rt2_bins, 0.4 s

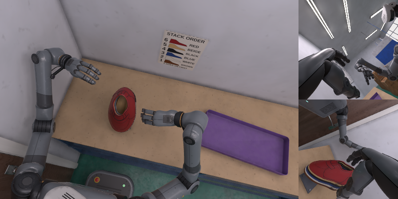R 478 -211 377, 41 37 -83, -33 91 25, 80, tips 17 -2 123, 28 95 125, 6 95 124, -17 95 121. L 552 87 463, -21 -87 -45, 26 39 -88, 80, tips 17 2 124, 28 -95 125, 6 -95 125, -17 -95 121. Camera 190 -175 1221, 40 0 -92, 19 -98 9

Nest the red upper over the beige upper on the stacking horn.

1 128 128 128 128 128 128 42 128 128 128 128 128 128 128 128 128 128 128 128 128 128 128 128 128 128 43 128 128 128 128 128 128 128 128 128 128 128 128
